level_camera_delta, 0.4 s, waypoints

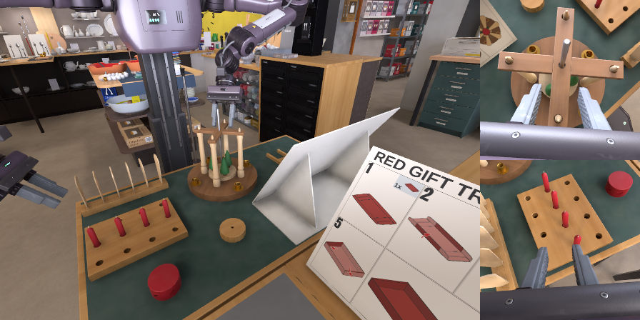R -428 326 414, 65 74 14, 22 0 -98, 30. L -66 281 736, -10 87 -49, -98 0 21, 46. Base. Camera 483, -1 50 87, 100 3 0

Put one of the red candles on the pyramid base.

R500500500 L491476504498500500484 B500500500
